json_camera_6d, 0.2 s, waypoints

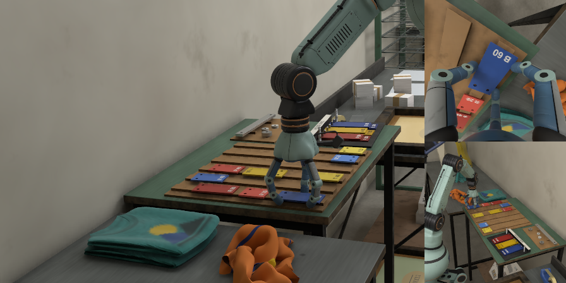R 185 119 1522, 7 96 26, -43 27 -86, 65, tips 0 -42 147, 34 20 146, -35 21 146. Base. Camera 559, -7 -96 -27
{"arm": {"position": [0.185, 0.119, 1.522], "rotation": [0.900, 0.053, -0.434, -0.431, 0.266, -0.862], "gripper": 0.065, "thumb": [0.000, -0.042, 0.147], "index": [0.034, 0.020, 0.146], "middle": [-0.035, 0.021, 0.146]}, "base": [0.000, 0.000, 0.000]}

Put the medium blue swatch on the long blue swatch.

{"arm": {"position": [0.184, 0.115, 1.521], "rotation": [0.899, 0.053, -0.434, -0.431, 0.265, -0.862], "gripper": 0.049, "thumb": [0.000, -0.036, 0.146], "index": [0.031, 0.017, 0.146], "middle": [-0.032, 0.018, 0.146]}, "base": [0.000, 0.000, 0.000]}
